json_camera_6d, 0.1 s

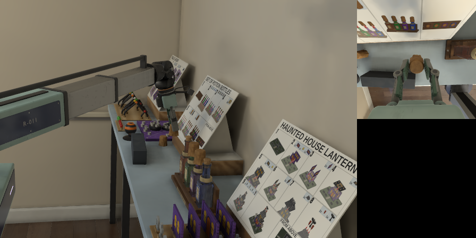R -18 26 1770, 20 93 30, 21 26 -94, 37. Base. Camera 1429, 5 -97 -25
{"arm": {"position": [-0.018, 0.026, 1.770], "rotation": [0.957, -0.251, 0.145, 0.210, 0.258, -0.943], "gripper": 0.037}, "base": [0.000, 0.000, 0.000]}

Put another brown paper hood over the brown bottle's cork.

{"arm": {"position": [0.006, 0.007, 1.690], "rotation": [0.957, -0.251, 0.145, 0.209, 0.253, -0.945], "gripper": 0.033}, "base": [0.000, 0.000, 0.000]}
